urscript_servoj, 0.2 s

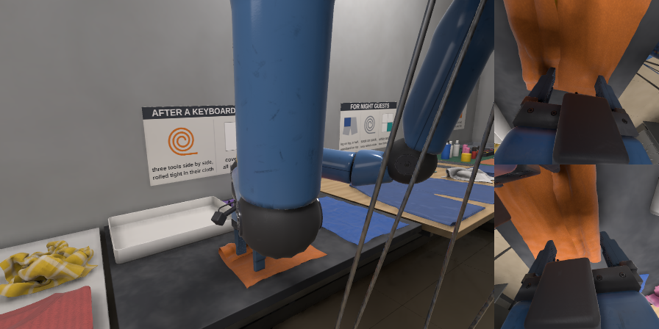R joints -25 8 87 0 -96 -65, 451 -45 49, -1 0 -100, 100 0 -1, 86. L joints -24 -1 95 0 -93 -66, 398 74 25, 0 0 -100, -100 0 0, 78. Torso joints 767. Base. Camera -127 381 388, 84 -50 -20, -51 -86 -4
servoj([-0.4282, 0.1447, 1.5263, 0.0049, -1.6754, -1.1378]) # right
rq_move(22) # right
servoj([-0.4176, -0.0222, 1.6504, 0.0015, -1.6305, -1.1570]) # left
rq_move(44) # left
set_torso([0.767])
set_base([0.000, 0.000, 0.0000])

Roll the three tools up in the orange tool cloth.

servoj([-0.4179, 0.1721, 1.4777, 0.0034, -1.6518, -1.1480]) # right
